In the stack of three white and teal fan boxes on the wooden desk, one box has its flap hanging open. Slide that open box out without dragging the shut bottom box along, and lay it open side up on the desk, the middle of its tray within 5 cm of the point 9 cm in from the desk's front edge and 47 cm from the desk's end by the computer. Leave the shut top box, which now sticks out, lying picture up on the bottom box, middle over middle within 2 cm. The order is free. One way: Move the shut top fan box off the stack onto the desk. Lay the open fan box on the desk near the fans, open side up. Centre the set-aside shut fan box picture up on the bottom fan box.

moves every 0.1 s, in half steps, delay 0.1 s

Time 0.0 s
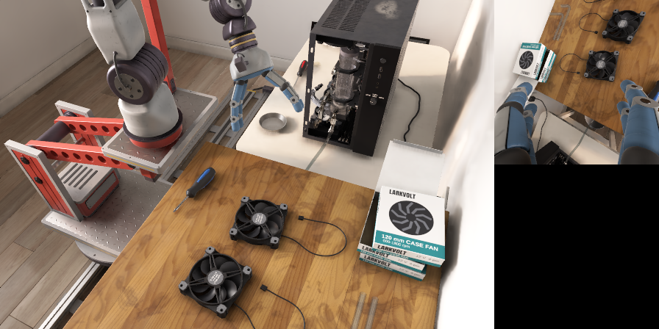C546 R502641420529581448406535502126t518426647i518574647m482574647r482426647e410535469

hold
B500505500
B500517500
B500533500
B500546499
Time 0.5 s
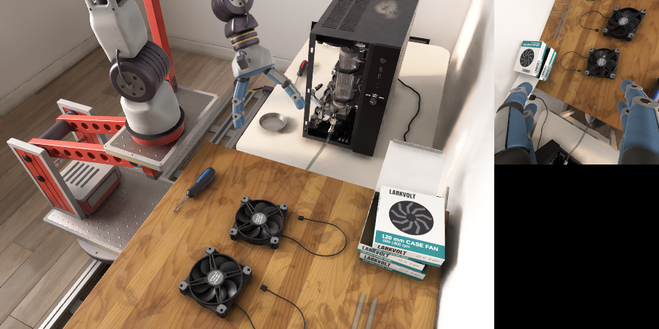C546 R505641426529581448406535502126t518426647i518574647m482574647r482426647e413535475

B500553499
B500555499
B500551500
B500540500
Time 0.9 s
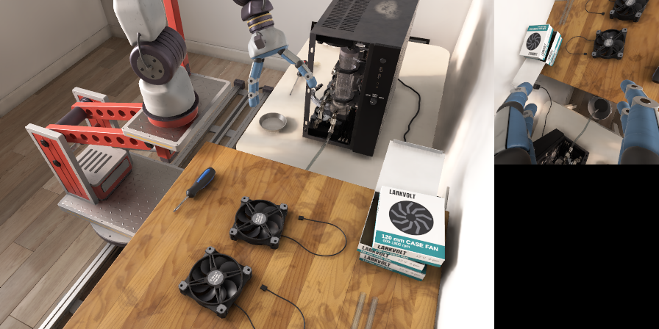C546 R514641447529581448406535502126t518426647i518574647m482574647r482426647e422535496

B500525500
B500510500
hold
hold
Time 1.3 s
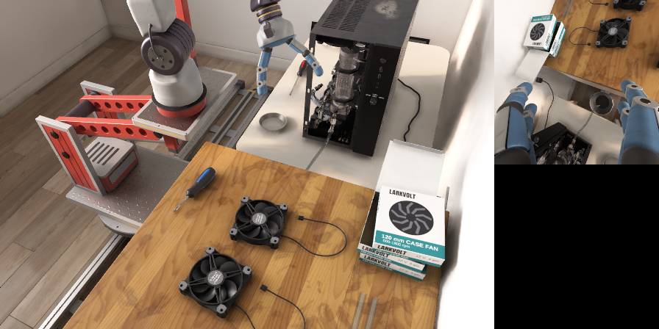C546 R517641453529581448406535502126t518426647i518574647m482574647r482426647e425535502

hold
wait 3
Rt500494497i500506497m500506497r500494497
Rt500485491i500516492m500516492r500484492
Rt500478485i500524486m500524486r500476486
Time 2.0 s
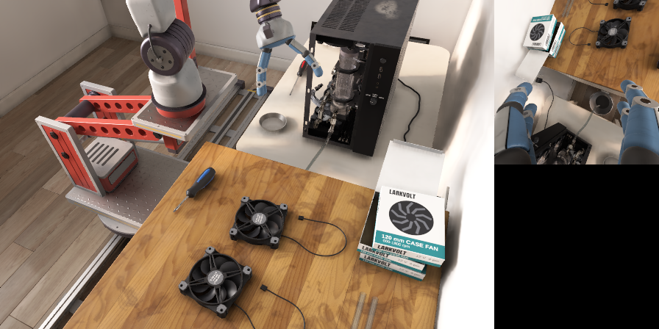C546 R517641452529581448406535502126t518423645i518576646m482576646r482424646e425535502

Rt500479483i500523484m500523484r500477484
hold
hold
hold
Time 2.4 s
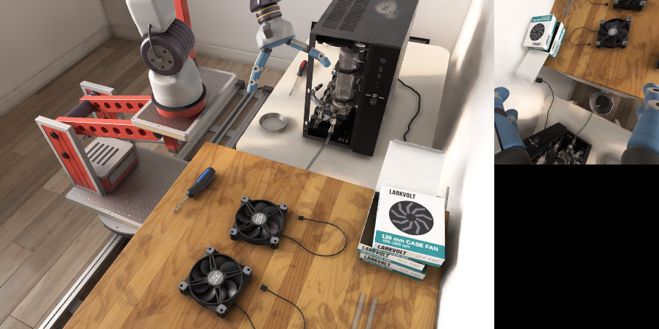C546 R517641452529581448406535502126t518400628i518600630m482600630r482399630e425535502

hold
R510500486499502502500t500503503i500498502m500498502r500502502
R522500471498506506500t500506506i500494504m500494504r500506504
R537502454496508507500t500510508i500490506m500490506r500510506
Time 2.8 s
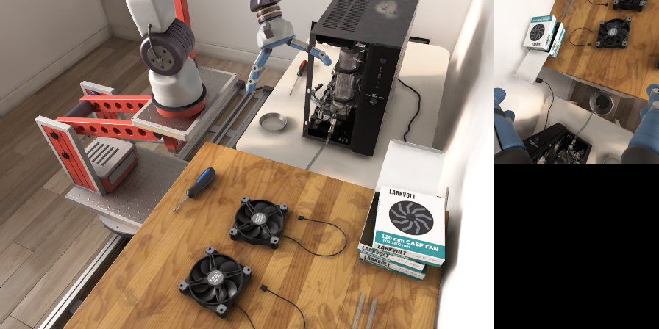C546 R519641450527581448406534503126t518401629i518600630m482600630r482400630e430534501

R547502442495510509500t500511509i500488507m500488507r500512507
R556504430493510511500t500511508i500489507m500489507r500511507
R561504421493512511500t500503502i500496503m500496503r500504503
R564504418493512511500t500508504i500488506m500488506r500512506
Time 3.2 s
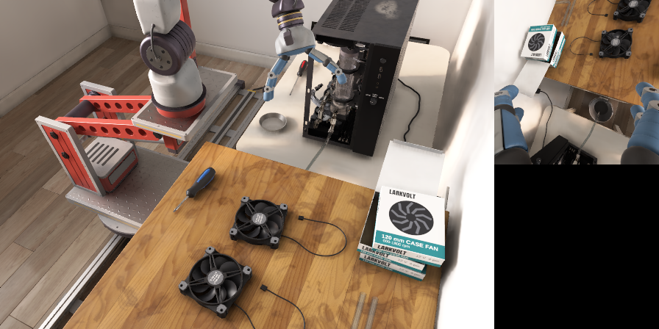C546 R529642437517580443404527509126t518414639i518587638m482587638r482413638e449535495

R564506418491510510500t500499500i500499501m500499501r500501501
R564508418491510510500t500502502i500497502m500497502r500503502
R562508417492510508500t500499499i500500501m500500501r500500501
R562510417492508508500t500514506i500477508m500477508r500523508
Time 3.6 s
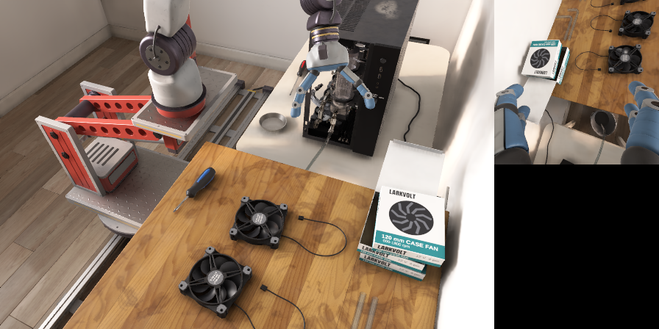C546 R545643417505578438403519517126t518416641i518583641m482583641r482417641e469541485

R562512417489508509500t500501500i500500501m500500501r500500501
R562518417489508509500t500502501i500495502m500495502r500505502
R560520417489508509500t500496499i500509497m500509497r500491497
R558524416491508512500t500498499i500505497m500505497r500495497
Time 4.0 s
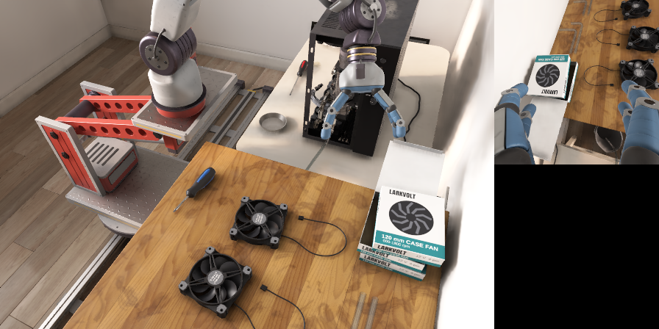C546 R556646401496574433403514521126t518420642i518576645m482576645r482424645e487552474

R556528418490508514500
R553534419488508513500
R551540421488508513500t500499500
R542542431490508514500i500501500m500501500r500499500
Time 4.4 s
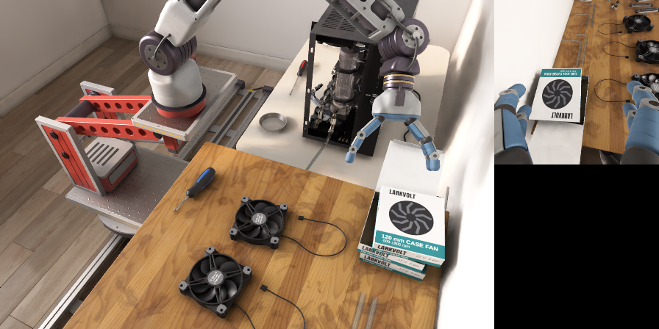C546 R569653381483567428404505528126t518418641i518581642m482581642r482419642e504569463

R532540444492508514500
R521534460495506509500
R514528473
R506512485498500499500
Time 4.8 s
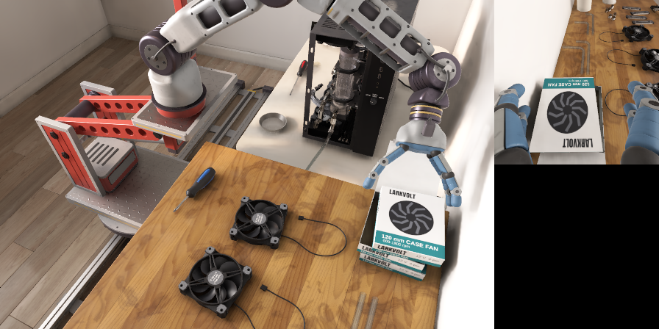C546 R574660373475564427405499532126t518418642i518582642m482582642r482418642e513583457

R501506496498500499500
hold
hold
R505514495
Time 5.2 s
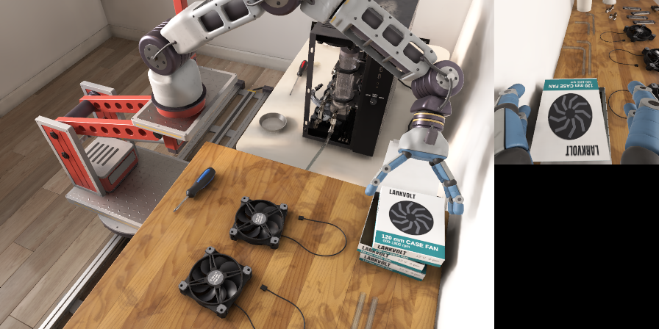C546 R574661372475563426405500532126t518418642i518582642m482582642r482418642e513583457

R511532489
R514550485
R511554489
R506550493
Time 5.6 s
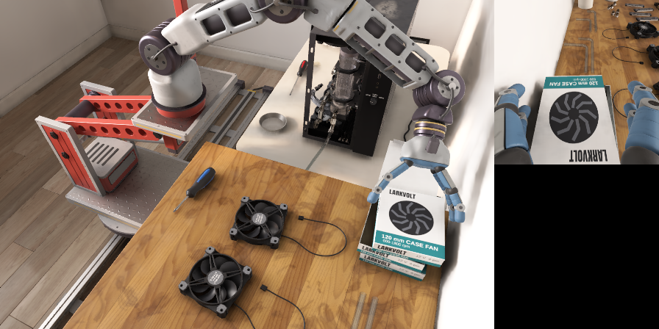C546 R577669369475563427405500532126t518418642i518582642m482582642r482418642e517591454

R503538497
R501522498
R500508500
hold
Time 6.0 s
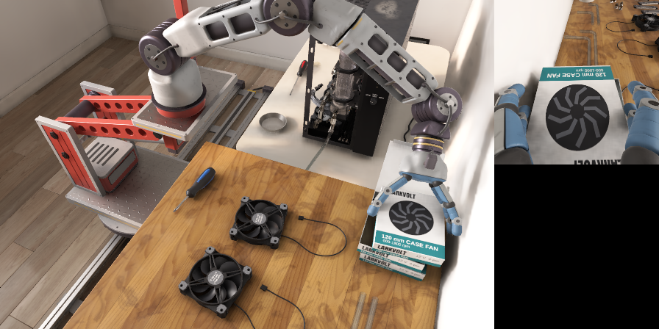C546 R577676369475563426405500532126t518418642i518582642m482582642r482418642e518594453

hold
Rt500504502i500496502m500496502r500504502
Rt500507504i500493504m500493504r500507504
Rt500510504i500490504m500490504r500511504
Rt500501500i500497501m500497501r500503501
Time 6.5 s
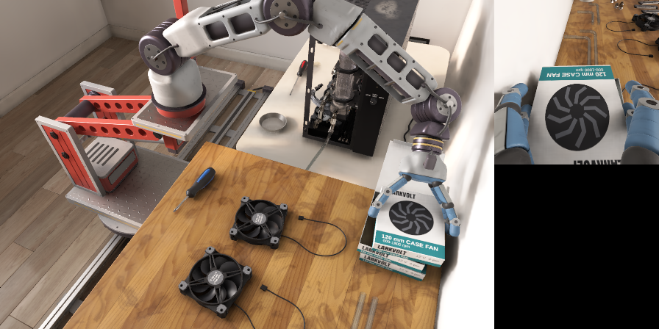C546 R577676369475563426405500532126t518424645i518576645m482578644r482422644e518594453

Rt500501500i500494502m500492503r500507503
Rt500504501i500490503m500487504r500512504
Ri500488504m500485505r500514505
Rt500505502
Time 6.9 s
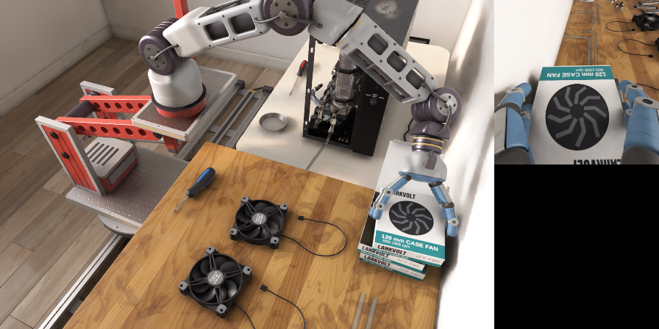C546 R577676369475563426405500532120t518429646i518565649m482575645r482425645e518594453

Rt500498500i500504499m500496502r500504502
Rt500499500m500495502r500505502
R500498500m500494503
R500492500t500501500m500492503r500507503
